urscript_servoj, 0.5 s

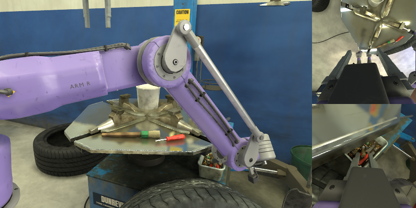R joints 43 76 132 58 78 -96, 558 -522 85, 64 47 -61, 65 -76 9, 26. L joints -24 27 62 -3 82 24, 494 -42 570, 0 0 -100, 0 -100 0, 80. Torso joints 278. Camera -224 -559 519, 89 35 -28, 37 -93 2
servoj([0.7559, 1.3289, 2.3120, 1.0208, 1.3696, -1.6671]) # right
rq_move(171) # right
servoj([-0.4214, 0.4679, 1.0881, -0.0593, 1.4391, 0.4249]) # left
rq_move(0) # left
set_torso([0.278])

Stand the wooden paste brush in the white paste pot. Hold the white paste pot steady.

servoj([0.8487, 1.1636, 2.1408, 0.8449, 1.5236, -1.9279]) # right
servoj([-0.4212, 0.4671, 1.0885, -0.0592, 1.4389, 0.4246]) # left
